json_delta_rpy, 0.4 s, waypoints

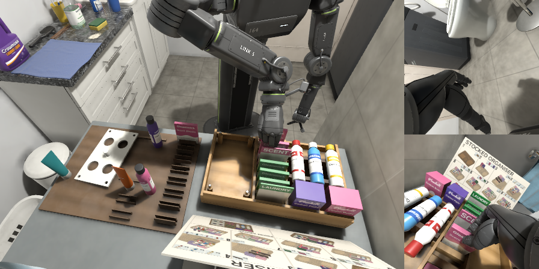R 527 -141 905, 12 13 -98, 88 -48 4, 2, tips 12 26 105, 14 45 106, 5 37 59, -8 34 53, -18 33 48. L 83 319 391, -47 -15 -87, 25 -97 3, 81, tips 13 10 103, 18 -89 104, 3 -90 105, -11 -90 102, -24 -88 86. Base. Camera 853 -417 1428, -62 12 -78, 24 97 -4

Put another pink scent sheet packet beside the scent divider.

{"right": {"position": {"x": 0.0, "y": 0.0, "z": -10.0}, "rotation": {"roll": -3.3, "pitch": -6.4, "yaw": 1.1}, "grip": 0.00, "thumb": {"thumb_x": 0.5, "thumb_y": 5.0, "thumb_z": -0.6}, "index": {"index_x": 0.0, "index_y": -0.7, "index_z": -1.2}, "middle": {"middle_x": 0.0, "middle_y": 0.0, "middle_z": -0.1}, "ring": {"ring_x": 0.0, "ring_y": 0.0, "ring_z": 0.7}, "little": {"little_x": 0.2, "little_y": 0.0, "little_z": 0.0}}, "left": {"position": {"x": 0.3, "y": 0.2, "z": 0.0}, "rotation": {"roll": 0.0, "pitch": -0.1, "yaw": 0.0}, "thumb": {"thumb_x": 0.0, "thumb_y": -0.1, "thumb_z": 0.0}}, "base": {"forward": 0.1, "left": -0.1, "turn_left": 0.0}}
